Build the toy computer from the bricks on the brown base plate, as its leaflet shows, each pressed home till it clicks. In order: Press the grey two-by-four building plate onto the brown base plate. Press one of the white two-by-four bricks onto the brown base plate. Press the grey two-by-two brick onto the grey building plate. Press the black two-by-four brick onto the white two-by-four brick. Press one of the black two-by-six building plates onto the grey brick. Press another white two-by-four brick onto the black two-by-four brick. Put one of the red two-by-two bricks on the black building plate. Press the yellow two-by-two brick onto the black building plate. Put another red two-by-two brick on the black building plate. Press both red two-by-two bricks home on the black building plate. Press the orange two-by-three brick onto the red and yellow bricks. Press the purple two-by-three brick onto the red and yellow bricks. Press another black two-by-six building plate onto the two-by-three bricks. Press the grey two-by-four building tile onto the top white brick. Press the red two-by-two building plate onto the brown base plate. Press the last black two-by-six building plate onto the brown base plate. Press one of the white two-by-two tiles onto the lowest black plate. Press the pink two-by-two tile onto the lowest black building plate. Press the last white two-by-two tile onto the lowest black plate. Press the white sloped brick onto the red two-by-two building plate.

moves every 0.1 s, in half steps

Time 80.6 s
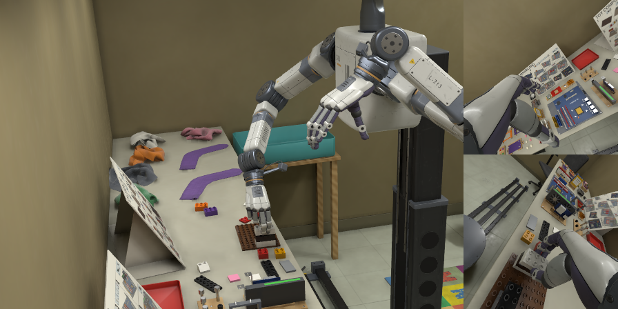C520 R512718683500600500511500401025t516527624i524568625m507568625r490543556l478541551e529634777 L552601553500600500599500517096t515512623i521394624m504394625r487393622l472396602e635607544

hold
hold
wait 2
R501510502
R503514503
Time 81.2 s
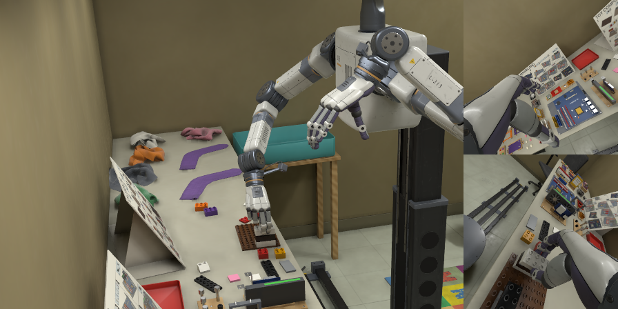C520 R512718683500600499511499401025t516527624i524567625m507567625r490543556l478541551e529634776 L552601553500600500599500517096t515512623i521394624m504394625r487393622l472396602e635607544

R501520504
R501524504
R502524506
R502526506t503532487m498485494
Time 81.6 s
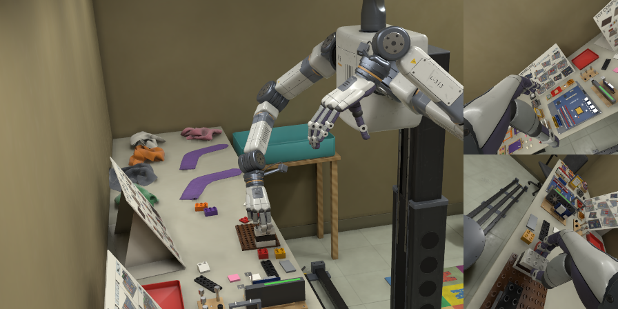C520 R512719683499600499511499401025t516527624i524567625m507567624r490543556l478541551e529634776 L552601553500600500599500517096t515512623i521394624m504394625r487393622l472396602e635607544

hold
R502524506
R501524507
hold
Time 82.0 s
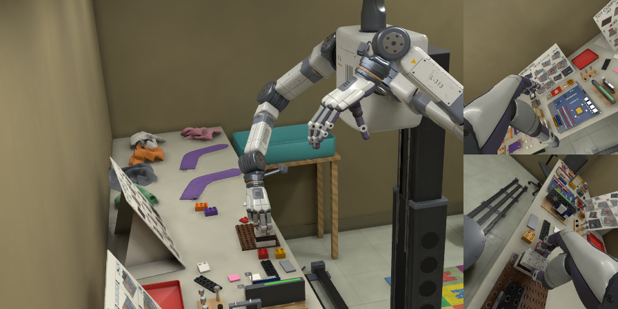C520 R512719683499600499511499401025t515527624i524567625m506567624r490543556l478541551e530634776 L552601553500600500599500517096t515512623i521394624m504394625r487393622l472396602e635607544

R501524507
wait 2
R500514503t502517496i499492498m500492498
R500504500t500500501i500499500m500499500
R500502500t500498500i500502500m500502500
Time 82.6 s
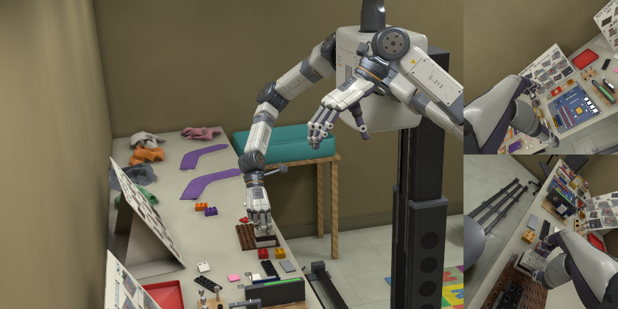C520 R512719683500600500511500401028t515525624i524568625m506568625r490543556l478541551e529634776 L552601553500600500599500517096t515512623i521394624m504394625r487393622l472396602e635608544

R500500500t500497500i500504500m500504500
R500492500t500493499i500508500m500508500r500499502l500499501
R500478497t500493500m500507500r501497503l501497503
R497464484t500496500i500504500m500503500r500498506l501498505
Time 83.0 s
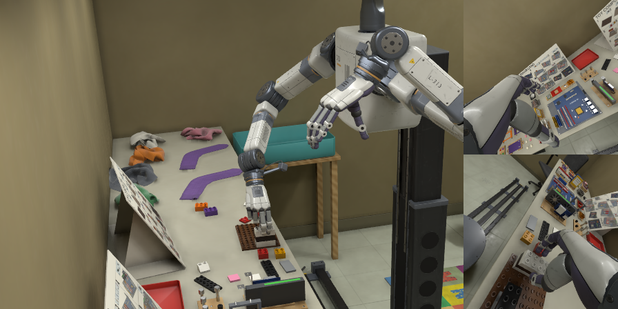C520 R512717683500600500511500401042t515518624i524575625m506576625r490541558l478539553e529634776 L552601553500600500599500517096t515512623i521394624m504394625r487393622l472396602e635607543

R494458468r500499504l501499503
R489468449r500500503l500500502
R487486438500502500500r500500502l500500502
R487506432r500500502
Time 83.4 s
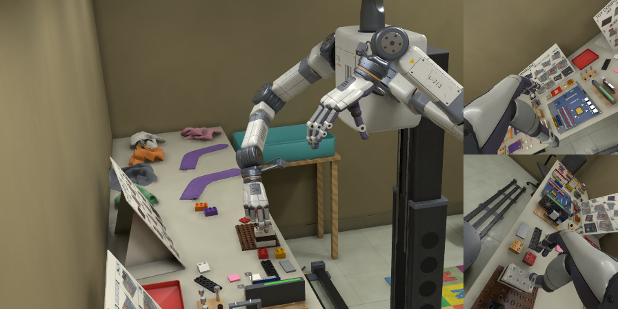C520 R510712673500600500510500401042t515518624i524576625m506575625r490540563l478539557e526634772 L552601553500600500599500517096t515512623i521394624m504394625r487393622l472396602e635607544

R488520437r500500502l501500502
R491538455r500500502l501500502
R496554477r500500502
R505554496500502500500r500500502
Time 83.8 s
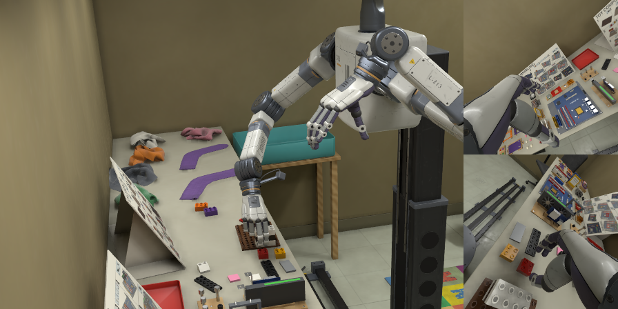C520 R509720665500600500510500401042t515518624i524576625m506575625r490540565l479539559e524640762 L552601553500600500599500517096t515512623i521394624m504394625r487393622l472396602e635607544

R507540505l500500501
R504522505
R501508502
hold
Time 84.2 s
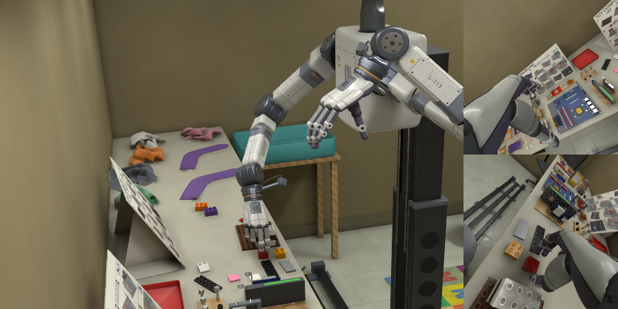C520 R510724665500600500509500400042t515518624i524576625m506575625r490540566l479539560e526642761 L552601553500600500599500517096t515512623i521394624m504394625r487393622l472396602e635607544

R500500500
hold
R501506502
R500514500
R502522499
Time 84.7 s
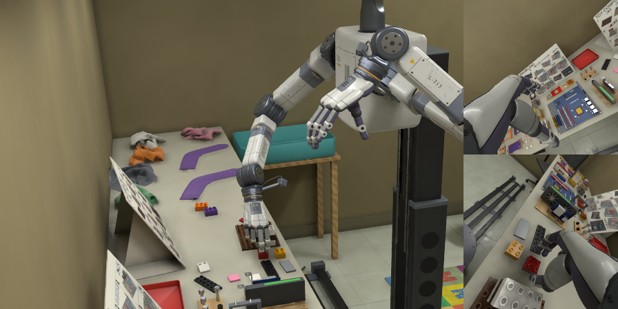C520 R510725666500600500509500400042t515518624i524576625m506575625r490540566l479539560e526642760 L552601553500600500599500517096t515512623i521394624m504394625r487393622l472396602e635607544

R500524497
R502524499
R502520499
R500514500e496500493
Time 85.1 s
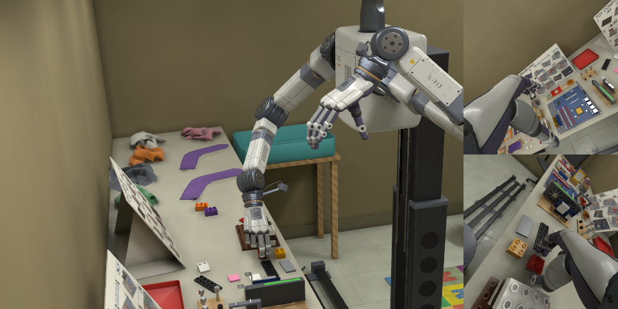C520 R510729665500600500509500400042t515518624i524576625m506575625r490540566l479539560e527644758 L552601553500600500599500517096t515512623i521394624m504394625r487393622l472396602e635607544

hold
hold
hold
Rt500505500i499494500m500495500
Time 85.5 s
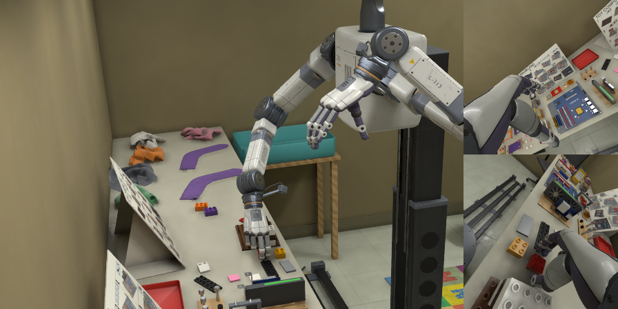C520 R510730665500600500509500400042t515518624i524576625m506575625r490540566l479539560e526644758 L552601553500600500599500517096t515512623i521394624m504394625r487393622l472396602e635607544

Rt500511500i499488500m500489500
Rt500502500i500497500m500498500
Rt501509498i500497499m500497499r500500499l500501499
Rt502521494i499492497m500493497r500500497l501501498
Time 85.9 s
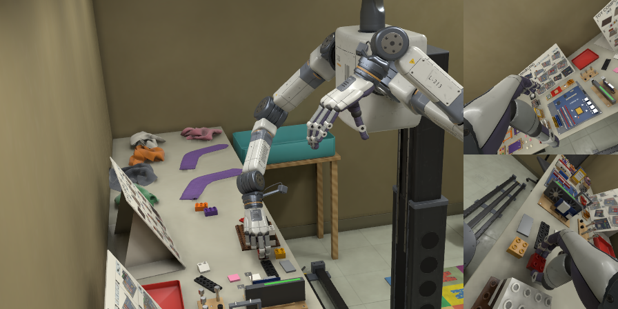C520 R510730665500600500509500400028t515526623i524569625m506569624r490540565l479539559e526644758 L552601553500600500599500517096t515512623i521394624m504394625r487393622l472396602e635607544

Rt504532489i498484496m499485495l501500497
R500498500t503530489i498484495r500500497l501500497
R500488500500504500500i498483495m499484494r500500497
R500474500500512500500r500500497l500500498
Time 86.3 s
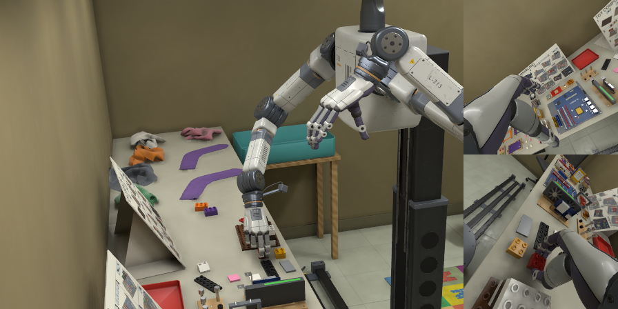C520 R510728665500600500508500400026t515527624i523568625m506568624r490540561l479539556e526643758 L552601553500600500599500517096t515512623i521394624m504394625r487393622l472396602e635607544

R500460500500524500500r500500497l500500498
R502454499500534500500r500500497l500501498
R502450499500538500500
R501450502500540500500m500486495r500501498l500501498
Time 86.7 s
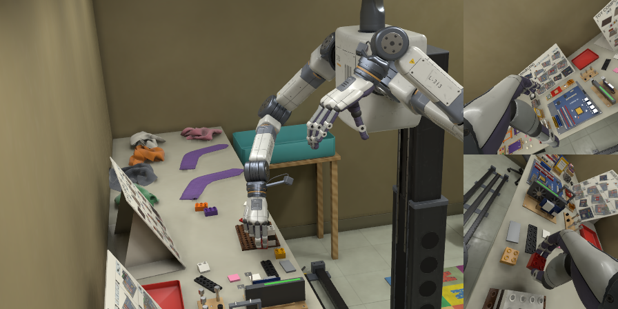C520 R510719665500600500486500401026t515527624i523568625m506568624r490540559l479540553e530644764 L552601553500600500599500517096t515512623i521394624m504394625r487393622l472396602e635607544

R500450506500540500500
R500454513500540500500
R502460524500540500500t502528490i498485496r499501499l500501499
R504468536500542500500
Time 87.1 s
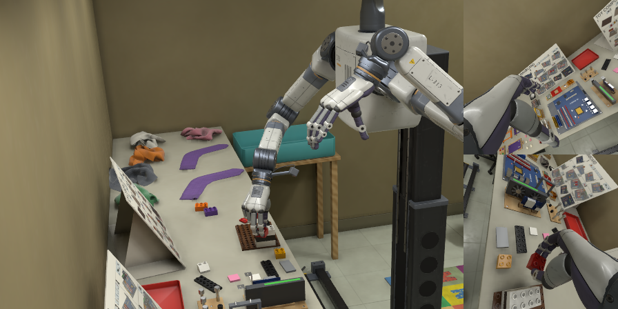C520 R510711668500600500459500409026t515527624i523568625m506568625r490541557l478541552e538647769 L552601553500600500599500517096t515512623i521394624m504394625r487393622l472396602e635607544

R506480545500542500500
R506488547500540500500t503527491m499486495r500501499
R507494549500540500500t503526491i499486496m499487495
R507498549500540500500m500487495r500501499
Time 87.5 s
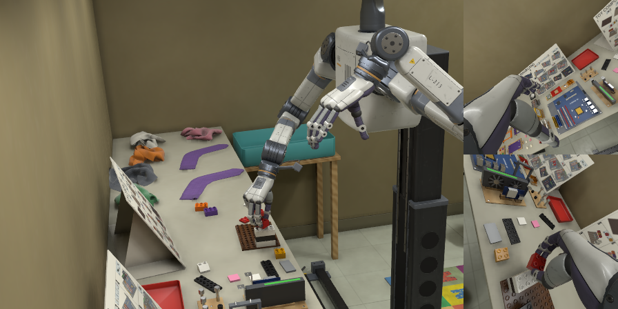C520 R511708678500600500436500423026t515527624i523568625m506568625r490542556l478542551e548649775 L552601553500600500599500517096t515512623i521394624m504394625r487393622l472396602e635607544

R509500548500538500500t502525491e545502525
R508500550502538499500
R506500550500540500500
R507502549500540500500
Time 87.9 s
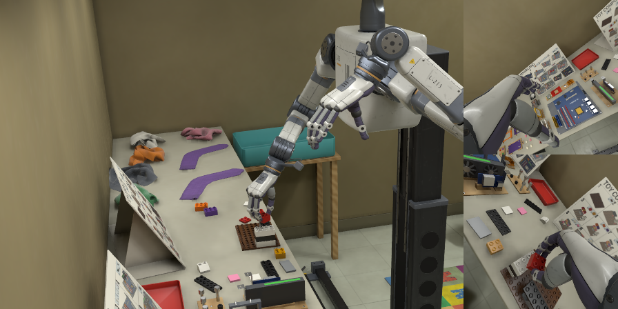C520 R513708688500600499418500443026t514527624i524568625m507568625r490543556l478542551e557650780 L552601553500600500599500517096t515512623i521394624m504394625r487393622l472396602e635607544

R507502549501540502500
R507502549502540499500
R506508547502540499500
R505518540500538500500
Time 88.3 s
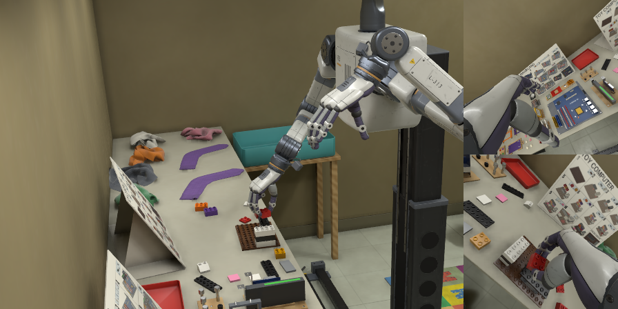C520 R514709697501600500405500467026t514527624i524568625m507568625r490543556l478542551e566650783 L552601553500600500599500517096t515512623i521394624m504394625r487393622l472396602e635607544

R505532525501536502500
R503542513501534502500
R500538503500524500500e518522475
R500530500502512499500e506512485
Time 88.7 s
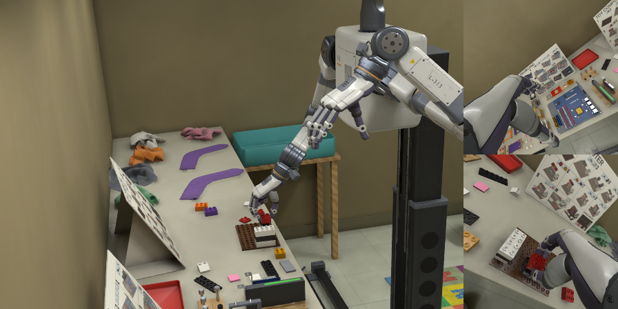C520 R514716700500600500401500487026t514527624i524568625m507568625r490543556l478542551e572655779 L552601553500600500599500517096t515512623i521394624m504394625r487393622l472396602e635607544

hold
R500506500
hold
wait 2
R500506500500502500500
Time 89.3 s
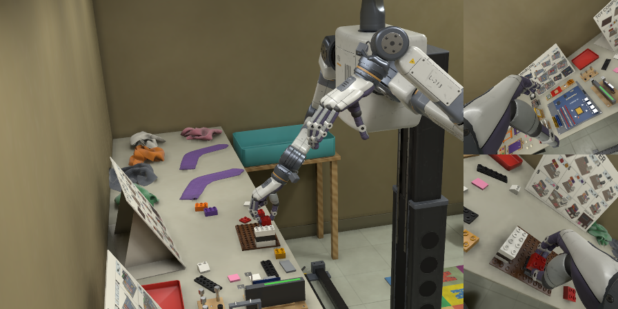C520 R514718699501600500401501487026t514527624i524568625m507568625r490543556l478542551e572655778 L552601553500600500599500517096t515512623i521394624m504394625r487393622l472396602e635607544

R502512499
R502514499
R502510499t503524492i498488497
R501506502
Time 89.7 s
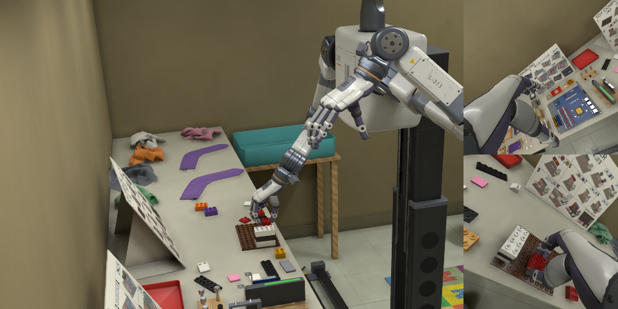C520 R515720699501600500401501488026t515527624i524568625m507568625r490543556l478542551e573656778 L552601553500600500599500517096t515512623i521394624m504394625r487393622l472396602e635607544

hold
R501504502500502500500
hold
Rt503525491i499487496
Rt501513497i500493499m499493498
Rt500499500i499500500m500499500
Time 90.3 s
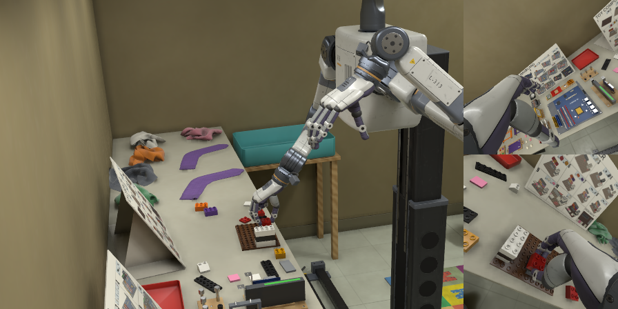C520 R515720699500600500401500489027t515526624i524568625m506568625r490543556l478542551e573656777 L552601553500600500599500517096t515512623i521394624m504394625r487393622l472396602e635607544

R500502500t500498500i499502500m500502500
Rt500496500i499504500m500504500
Rt500494500i500506500m500506500r500499502l500499501
R500500500t500494500m500505500r500497503l500498504
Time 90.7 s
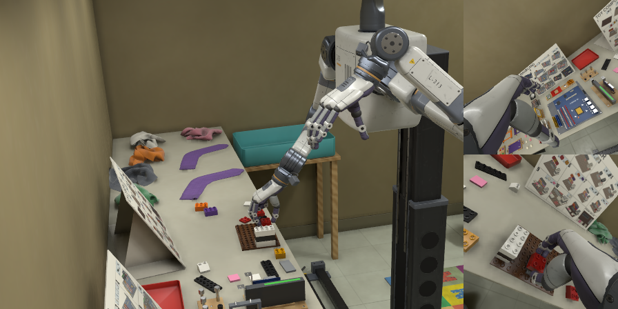C520 R515720699500600500401500489037t515521624i523573625m506573625r490542557l478541552e573656777 L552601553500600500599500517096t515512623i521394624m504394625r487393622l472396602e635607544

R500494500t500497500i501502500m500502500r500498506l500499503
R500482500r500499504l501499506
R502470490r500500503
R507458474r500500502l501499504
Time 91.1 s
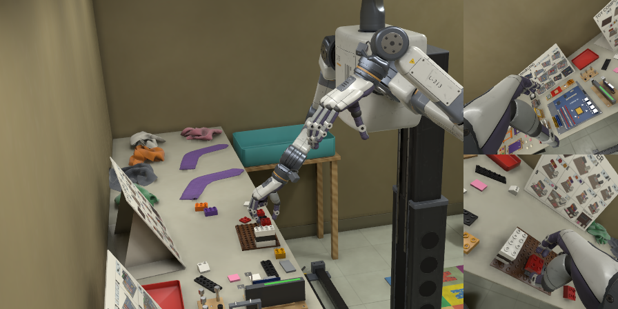C520 R515716698500600500401500489040t515519624i524574625m506574625r490540562l479539558e573656778 L552601553500600500599500517096t515512623i521394624m504394625r487393622l472396602e635607544

R511460451r500500502
R516472429r500500502e492534444
R520490412r500500502e494540427
R522500408r500500502e497540419
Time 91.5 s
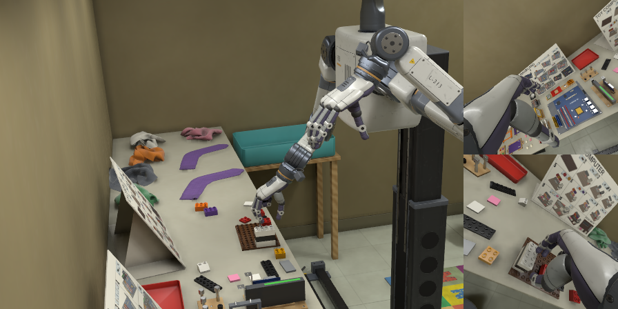C520 R518711684500600500401500489040t515519624i524574625m506574625r490540565l479539559e572662768 L552601553500600500599500517096t515512623i521394624m504394625r487393622l472396602e635607544

R522506408e502536415
R522514411500502500500e504532415
R519528424e506524427
R515548440e506516442
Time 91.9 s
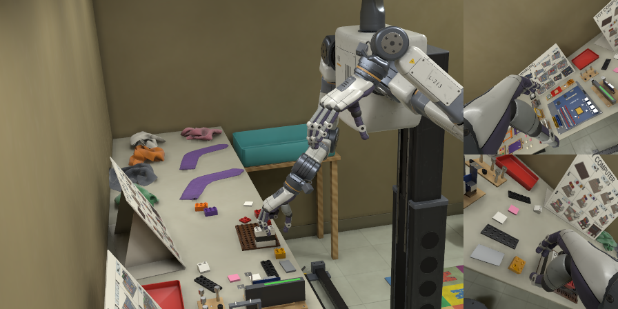C520 R522715668501600500401501490040t515519624i524574625m506574625r490540566l479539559e573668752 L552601553500600500599500517096t515512623i521394624m504394625r487393622l472396602e635607544

R508552462
R505548481
R502530493
R503516500
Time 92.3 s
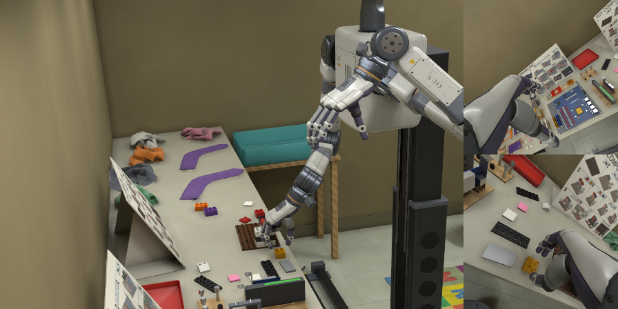C520 R523723664500600500401500490040t515519624i524574625m506574625r490540566l479539559e573669747 L552601553500600500599500517096t515512623i521394624m504394625r487393622l472396602e635607544

hold
hold
hold
R498510501
R498518501
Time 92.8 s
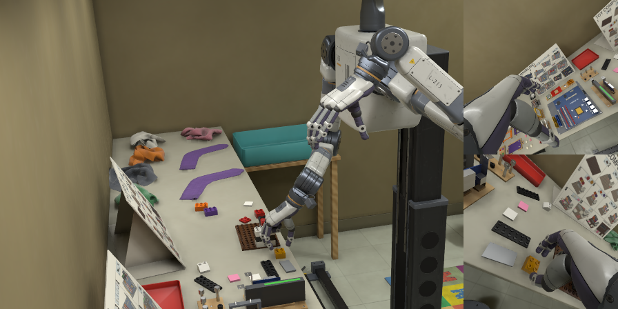C520 R523725665500600500401500490040t515519624i524574625m506574625r490540566l479539559e574669747 L552601553500600500599500517096t515512623i521394624m504394625r487393622l472396602e635607544

R500526500
R502524499
R500522500
R500516500
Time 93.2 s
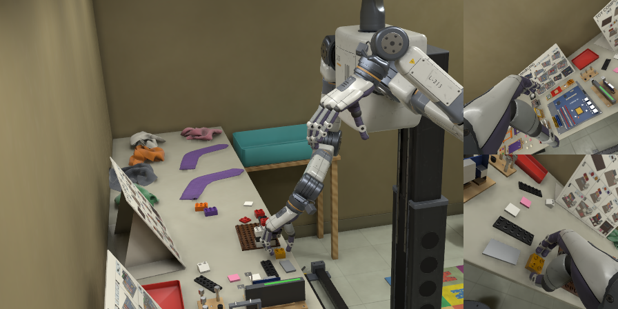C520 R523729665501600500401501490040t515519624i524574625m506574625r490540566l479539559e574669746 L552601553500600500599500517096t515512623i521394624m504394625r487393622l472396602e635607544

R500510500
hold
hold
hold
Rt500510501i500490500m500490501
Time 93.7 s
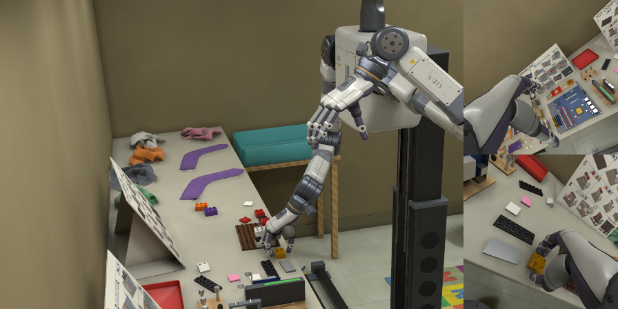C520 R523730665500600500401500490039t515520624i524574626m506574625r490540566l479539559e574669746 L552601553500600500599500517096t515512623i521394624m504394625r487393622l472396602e635607544

Rt501507499i500496499m500497499
Rt500503500i500496500m500497500
Rt501505499i500497499m500497499
Rt501517496i499489498m499490498r500501498l500501498
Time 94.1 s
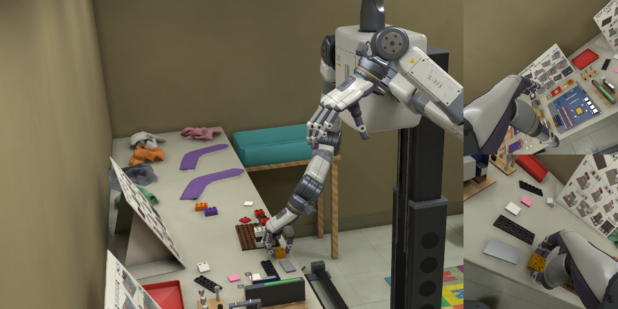C520 R523730665500600500401500490028t515525624i524568625m507569625r490540566l479539559e574669746 L552601553500600500599500517096t515512623i521394624m504394625r487393622l472396602e635607544

Rt503529490i498484496m499485495r500500497l501500497
R500492500t503533488i498483495m499484494r500500497l501500497
R500480500r500500497l501500497
R500460500r500500497e494498508
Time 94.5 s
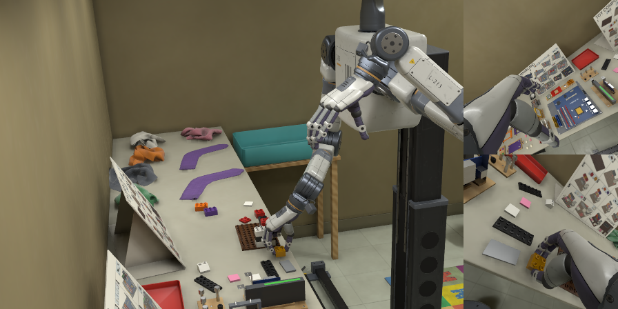C520 R523727664500600500401500490026t514526624i524567625m506567625r490540562l479539556e574669746 L552601553500600500599500517096t515512623i521394624m504394625r487393622l472396602e635607544

R500440500t504531488r500500497l500500498e491498508
R496422508t504529490i498485496m500486495r500500497l500500498e490496516
R493412526t503526491i498486496m500487495l500500498e492494528
R488422552500498500500t503525491i498487496m499488495r500501498l500501498e493486550
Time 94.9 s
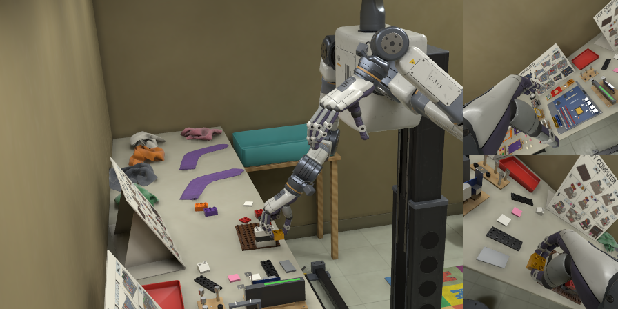C520 R522712668500600500401500490026t515526624i524567625m507567625r490540559l479540553e573669749 L552601553500600500599500517096t515512623i521394624m504394625r487393622l472396602e635607544

R484448581t503523493i498488497m499489496r500501498e493476576
R480472600t503522493i498489497l500501499e496466595
R478486607t502521494r500501499l500501499e498458601
R478490607t502520494m500490497e501450601
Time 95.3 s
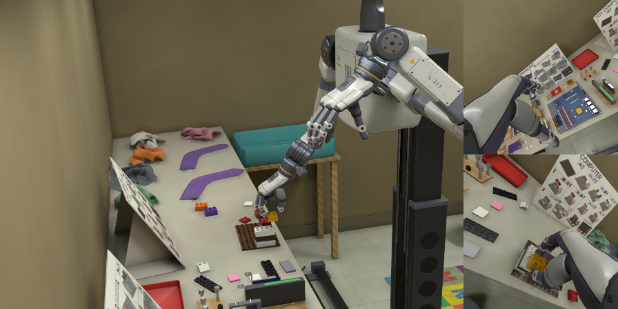C520 R519707687500600500401500489026t515526624i524567626m506567625r490541557l478541552e572663766 L552601553500600500599500517096t515512623i521394624m504394625r487393622l472396602e635607544

R478492607r499501499l500501499e501442601
R480500603500498500500r499501499
R481518599t502522494m499489496r499501499
R485538573
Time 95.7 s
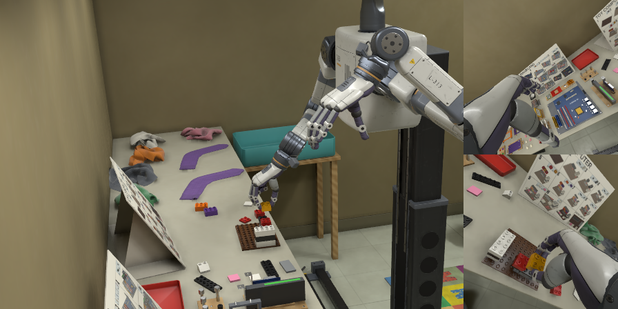C520 R515708706500600500401500488026t515526624i524567626m506567625r490542556l478542551e572651784 L552601553500600500599500517096t515512623i521394624m504394625r487393622l472396602e635607544

R488556536
R493554504
R495542494
R497524497
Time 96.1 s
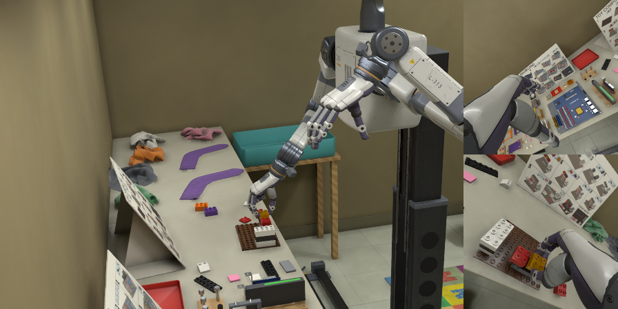C520 R513717708500600500401500488026t515526624i524567626m506567625r490542556l478542551e574650785 L552601553500600500599500517096t515512623i521394624m504394625r487393622l472396602e635607544

R500510500
hold
hold
hold
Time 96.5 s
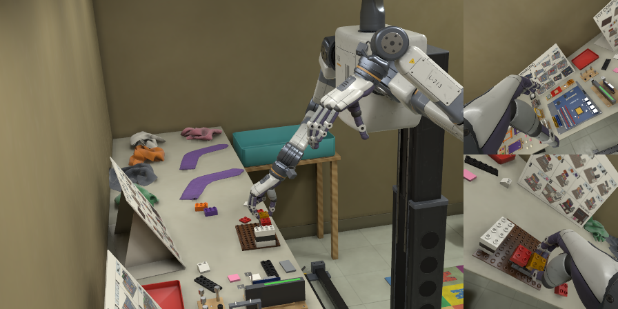C520 R513718709500600500401500488026t515526624i524567626m506567625r490542556l478542551e574651785 L552601553500600500599500517096t515512623i521394624m504394625r487393622l472396602e635607544

R499504496500498500500t501521494r500501500
R500506494500496500500
R500508494
R500506497
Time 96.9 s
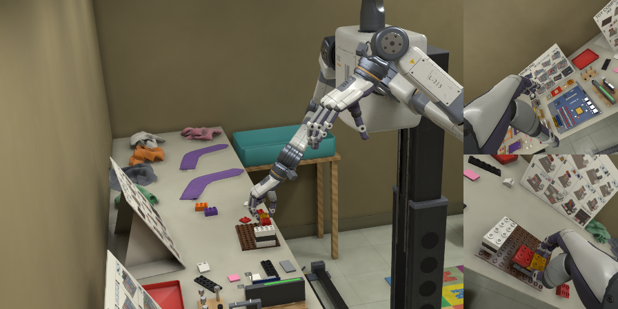C520 R513719708500600500401500486026t514526624i524567626m506567625r490543556l478542551e574651784 L552601553500600500599500517096t515512623i521394624m504394625r487393622l472396602e635607544

R499506498
R500506500
R500506500
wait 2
R502500499500502500500t503522493
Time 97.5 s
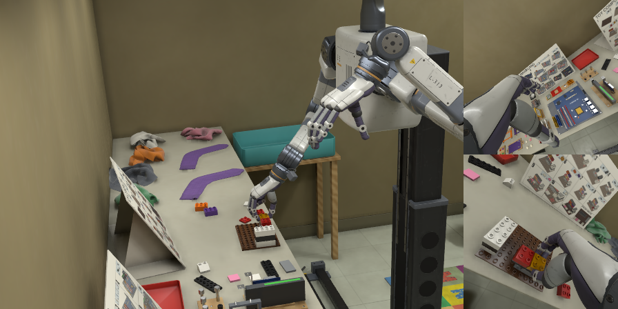C520 R513720708500600500401500486026t514526624i524567625m506567625r490543556l478542551e574651784 L552601553500600500599500517096t515512623i521394624m504394625r487393622l472396602e635607544

R502498499
R502500499
R500504500e494498500
hold
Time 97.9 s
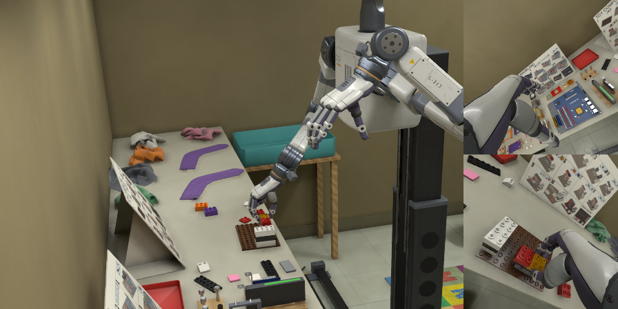C520 R513720707500600500401500487026t515526624i524567625m506567625r490543556l478542551e574652784 L552601553500600500599500517096t515512623i521394624m504394625r487393622l472396602e635607544

hold
hold
R500504500
R501508502
R501512502
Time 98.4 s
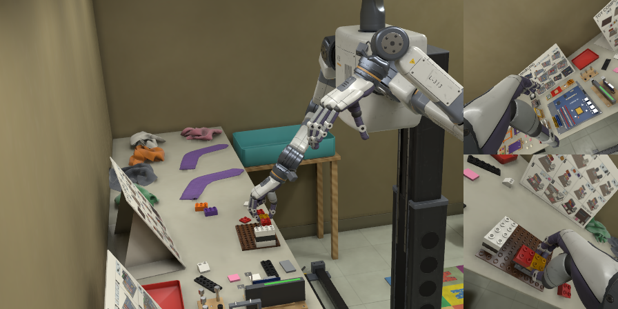C520 R513720707500600500401500487026t515526624i524567625m506567625r490543556l478542551e574651784 L552601553500600500599500517096t515512623i521394624m504394625r487393622l472396602e635607544

R501514502t502523493i499488497m500489496
R501514502t502524492m500488495
R503516503t502525492i498488496
hold
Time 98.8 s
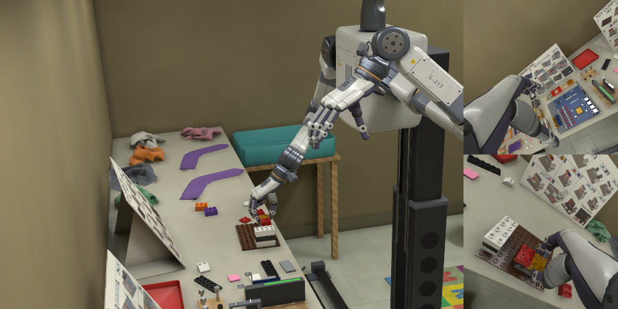C520 R513721707500600500401499487026t515526624i524567625m507567625r490543556l478542551e574652784 L552601553500600500599500517096t515512623i521394624m504394625r487393622l472396602e635607544

R503514503
R503514503t502527491i499487496m499488495
R503516503t503528490i499486496m499487495
Rt503529490
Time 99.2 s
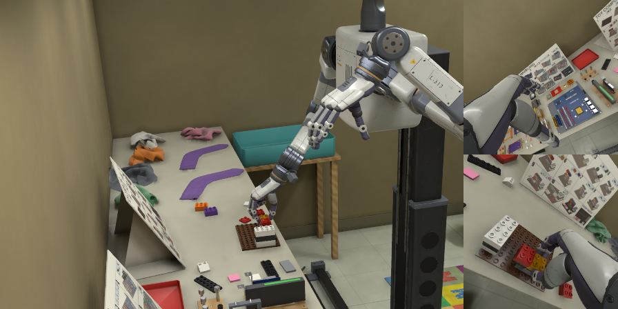C520 R513721707499600499401499487025t514526624i524567625m506567624r490543556l478542551e574652784 L552601553500600500599500517096t515512623i521394624m504394625r487393622l472396602e635607544

R503516503
Rm500486495
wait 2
R501508502t501515496i499493498m499493498
R500502500t499500500i499500500m499500500
R499500498t500498500i500502500m500502500
